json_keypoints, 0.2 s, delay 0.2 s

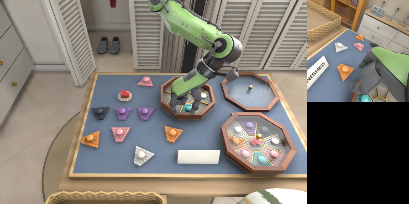R 386 -457 82, 20 -8 -98, -55 -83 -5, 20, tips 16 22 124, 15 71 125, 6 43 74, -10 40 66. Base. Camera 668 -780 604, -53 39 -75, 58 81 1
{"arm": {"points": [362.7, -447.6, 199.5, 397.4, -439.9, 83.2, 375.5, -473.3, 81.3], "thumb": [15.6, 22.4, 123.9], "index": [14.8, 71.3, 125.2], "middle": [5.9, 43.4, 74.0], "ring": [-10.1, 40.1, 66.2]}, "base": [0.0, 0.0, 0.000]}

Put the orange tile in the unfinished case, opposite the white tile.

{"arm": {"points": [386.3, -485.8, 190.5, 415.7, -496.5, 73.0, 380.0, -513.8, 72.3], "thumb": [15.4, 22.4, 123.9], "index": [14.4, 71.4, 125.2], "middle": [5.7, 43.4, 74.1], "ring": [-10.1, 39.8, 66.2]}}
